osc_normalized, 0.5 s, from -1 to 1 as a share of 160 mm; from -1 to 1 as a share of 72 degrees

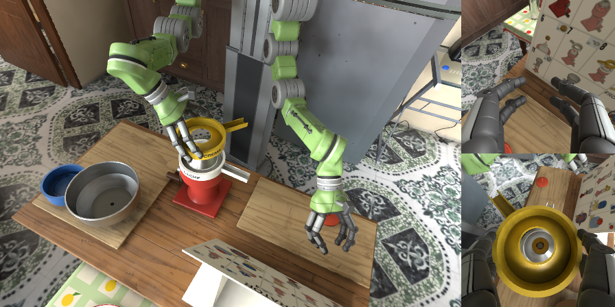R 521 186 283, -28 53 -80, 89 45 -1, 126, tips 19 -74 145, 18 70 147, -18 70 147, -18 -73 146. L 518 615 149, 51 49 -71, 69 -72 0, 40, tips 18 28 147, 18 -28 147, -18 -28 146, -18 28 146. Base. Camera 902 520 807, -56 -33 -76, -57 82 5

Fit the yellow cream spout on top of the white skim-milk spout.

[0.005, 0.019, -0.002, 0.000, 0.001, 0.011, -0.80, 0.000, 0.000, 0.000, 0.000, 0.000, 0.000, 0.000, 0.000, 0.000, 0.000, 0.009, 0.000, -0.001, -0.001, 0.002, 0.000, 0.000, 0.000, 0.37, 0.000, 0.000, 0.000, 0.000, 0.000, 0.000, 0.000, 0.000, 0.000, 0.000, 0.000, 0.000, 0.000, 0.000, 0.000]
